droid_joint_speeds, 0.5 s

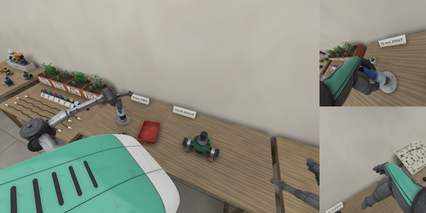R joints 6 45 52 138 -105 67 -114, 440 -331 316, 61 70 -37, 79 -54 28, 96, tips 15 -12 123, 21 106 124, 4 106 125, -13 107 122, -28 104 102. L joints 96 96 -76 120 59 -87 73, 448 481 115, 0 0 -100, -63 -78 0, 35, tips 16 -21 124, 23 -72 126, 6 -71 125, -10 -40 61, -21 -40 55. Torso joints 192. Base. Camera 80 -144 748, 57 46 -68, 60 -80 -4

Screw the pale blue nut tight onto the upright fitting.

[-0.02, -0.02, 0.00, 0.00, -0.01, -0.01, -0.02, 0.00, 0.000, 0.000, 0.000, 0.000, 0.000, 0.000, 0.000, 0.000, 0.000, 0.000, 0.000, 0.000, 0.000, 0.000, 0.000, 0.14, 0.23, -0.18, -0.40, 1.24, 0.81, -2.61, 0.79, 0.000, -0.009, -0.002, 0.000, 0.007, -0.003, 0.000, 0.006, -0.003, 0.000, -0.001, -0.009, -0.001, -0.002, -0.005, 0.006, 0.000, 0.000, 0.000]
